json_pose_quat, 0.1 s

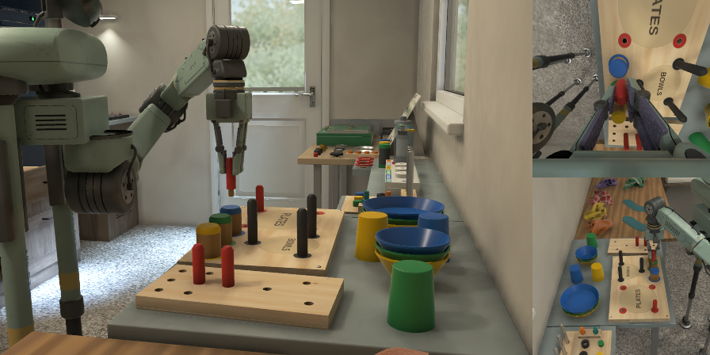R 481 37 173, 0 -1 -100, 97 -26 0, 18. Base. Camera 501 -1107 351, 5 98 -18, 100 -5 -1
{"arm": {"position": [0.481, 0.037, 0.173], "rotation": [0.002, 0.793, 0.609, -0.005], "gripper": 0.018}, "base": [0.000, 0.000, 0.000]}

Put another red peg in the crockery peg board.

{"arm": {"position": [0.500, 0.086, 0.163], "rotation": [0.000, 0.793, 0.610, 0.000], "gripper": 0.009}}
